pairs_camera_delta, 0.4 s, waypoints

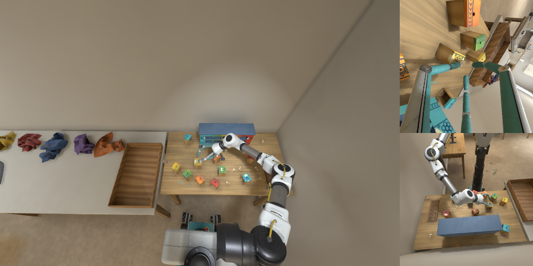R 3 189 1179, -72 49 50, -70 -45 -56, 35, tips 0 -24 200, 21 12 200, -21 12 200. Base. Camera 2040, 0 -54 -84

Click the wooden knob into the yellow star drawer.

position x=-7 y=-4 z=-9 rotation rx=+32.4 ry=-9.7 rz=-42.3 grip=+1 thumb thumb_x=+0 thumb_y=+0 thumb_z=+0 index index_x=+0 index_y=+0 index_z=+0 middle middle_x=+0 middle_y=+0 middle_z=+0 | base forward=+0 left=+1 turn_left=+0.0
